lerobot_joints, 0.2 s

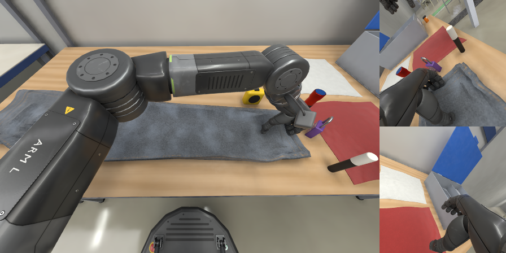R joints 135 97 -70 123 63 -103 49, 399 -528 202, 24 -20 -95, 73 -61 31, 78, tips 15 0 124, 21 93 126, 4 93 125, -13 93 122, -27 92 108. L joints 116 -13 -90 73 102 -53 -6, 439 -278 18, 0 -1 -100, 0 100 -1, 69, tips 15 -4 124, 21 -88 125, 4 -88 125, -12 -87 122, -27 -89 109. Torso joints 102. Base. Head 0 38. Camera 228 -4 350, 56 0 -83, 0 -100 0
{"right_j1.pos": 135.4, "right_j2.pos": 96.8, "right_j3.pos": -70.1, "right_j4.pos": 123.2, "right_j5.pos": 63.0, "right_j6.pos": -102.8, "right_j7.pos": 49.3, "right_grip.pos": 82, "right_thumb_x.pos": 14.6, "right_thumb_y.pos": -0.2, "right_thumb_z.pos": 124.5, "right_index_x.pos": 21.2, "right_index_y.pos": 93.3, "right_index_z.pos": 125.5, "right_middle_x.pos": 4.0, "right_middle_y.pos": 92.9, "right_middle_z.pos": 125.4, "right_ring_x.pos": -12.7, "right_ring_y.pos": 93.3, "right_ring_z.pos": 122.0, "right_little_x.pos": -26.9, "right_little_y.pos": 92.2, "right_little_z.pos": 108.0, "left_j1.pos": 116.2, "left_j2.pos": -12.6, "left_j3.pos": -89.8, "left_j4.pos": 72.5, "left_j5.pos": 102.2, "left_j6.pos": -53.1, "left_j7.pos": -5.9, "left_grip.pos": 72, "left_thumb_x.pos": 14.5, "left_thumb_y.pos": -3.5, "left_thumb_z.pos": 123.9, "left_index_x.pos": 20.7, "left_index_y.pos": -87.6, "left_index_z.pos": 125.2, "left_middle_x.pos": 4.1, "left_middle_y.pos": -87.7, "left_middle_z.pos": 125.1, "left_ring_x.pos": -12.2, "left_ring_y.pos": -87.0, "left_ring_z.pos": 121.7, "left_little_x.pos": -27.5, "left_little_y.pos": -89.2, "left_little_z.pos": 109.1, "t1.pos": 101.6, "forward.pos": 0.0, "left.pos": 0.0, "turn_left.pos": 0.0, "pan.pos": 0.1, "tilt.pos": 38.1}

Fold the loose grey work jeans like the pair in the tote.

{"right_j1.pos": 135.5, "right_j2.pos": 96.8, "right_j3.pos": -70.0, "right_j4.pos": 123.1, "right_j5.pos": 63.0, "right_j6.pos": -102.9, "right_j7.pos": 49.2, "right_grip.pos": 82, "right_thumb_x.pos": 14.6, "right_thumb_y.pos": -0.1, "right_thumb_z.pos": 124.5, "right_index_x.pos": 21.2, "right_index_y.pos": 93.5, "right_index_z.pos": 125.5, "right_middle_x.pos": 4.1, "right_middle_y.pos": 93.1, "right_middle_z.pos": 125.4, "right_ring_x.pos": -12.7, "right_ring_y.pos": 93.5, "right_ring_z.pos": 122.0, "right_little_x.pos": -27.5, "right_little_y.pos": 95.0, "right_little_z.pos": 106.8, "left_j1.pos": 115.9, "left_j2.pos": -12.3, "left_j3.pos": -90.1, "left_j4.pos": 73.0, "left_j5.pos": 101.8, "left_j6.pos": -52.6, "left_j7.pos": -5.8, "left_grip.pos": 58, "left_thumb_x.pos": 15.5, "left_thumb_y.pos": -21.5, "left_thumb_z.pos": 123.9, "left_index_x.pos": 20.6, "left_index_y.pos": -80.6, "left_index_z.pos": 125.2, "left_middle_x.pos": 4.1, "left_middle_y.pos": -83.7, "left_middle_z.pos": 125.1, "left_ring_x.pos": -12.2, "left_ring_y.pos": -83.0, "left_ring_z.pos": 121.7, "left_little_x.pos": -27.2, "left_little_y.pos": -85.7, "left_little_z.pos": 109.1, "t1.pos": 101.4, "forward.pos": 0.0, "left.pos": 0.1, "turn_left.pos": 0.0, "pan.pos": 0.2, "tilt.pos": 38.0}
